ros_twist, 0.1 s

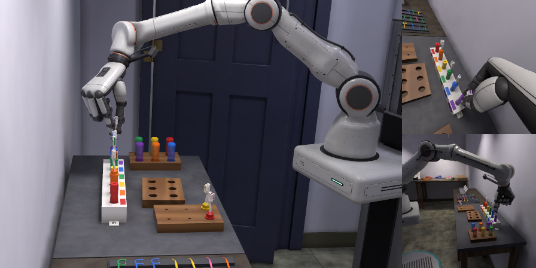R 689 -307 146, -13 14 -98, 91 42 -6, 0, tips 21 48 177, 24 71 177, 9 64 89, -15 61 79, -31 59 72. Base. Camera 1148 1167 588, -43 -86 -28, -90 44 6

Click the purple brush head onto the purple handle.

twist: {linear: {x: -0.002, y: 0.004, z: -0.039}, angular: {x: -0.08, y: 0.21, z: 0.00}}
gripper: {position: 0.000}
thumb: {thumb_x: 0.000, thumb_y: 0.000, thumb_z: 0.000}
index: {index_x: 0.000, index_y: 0.000, index_z: 0.000}
middle: {middle_x: 0.000, middle_y: 0.000, middle_z: 0.000}
ring: {ring_x: 0.000, ring_y: 0.000, ring_z: 0.000}
little: {little_x: 0.000, little_y: 0.000, little_z: 0.000}
cmd_vel: {linear: {x: 0.000, y: 0.000}, angular: {z: 0.00}}
